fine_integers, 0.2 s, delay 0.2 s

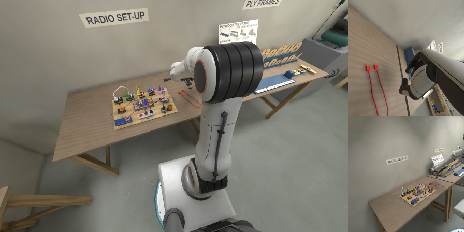R 667 -169 152, 5 -44 -90, 88 -41 25, 9, tips 25 45 154, 25 89 157, 8 61 105, -14 57 94, -30 56 84. Base. Camera 12 138 715, 57 -14 -81, -25 -97 0
66747,-16949,15161,23189,14037,-2651,919,2459,4454,15438,2485,8869,15652,846,6136,10517,-1420,5664,9393,-3013,5567,8412,0,0,0

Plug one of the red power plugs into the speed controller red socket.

69320,-16536,10679,27830,10293,-883,945,2470,4448,15451,2411,8861,15648,835,6138,10529,-1429,5666,9381,-2965,5570,8435,1,9,0
